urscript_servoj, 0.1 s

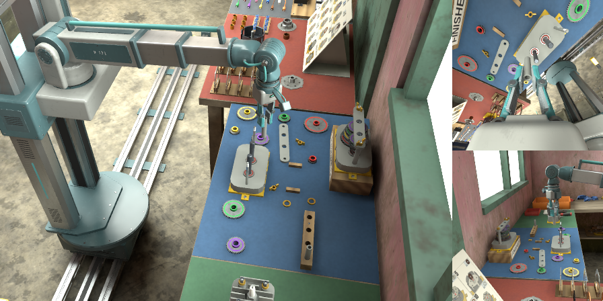R joints 13 100 123 123 0 -100 38, 728 -155 217, 0 0 -100, -77 -64 0, 14. Torso joints 628. Camera 788 -1183 1134, -12 69 -72, 99 17 0
servoj([0.2241, 1.7513, 0.123, 0.123, -0.0028, -1.7483, 0.6545])
rq_move(219)
set_torso([0.628])

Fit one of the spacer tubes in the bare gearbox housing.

servoj([0.1668, 1.7634, 0.106, 0.106, 0.0013, -1.7641, 0.7127])
rq_move(255)
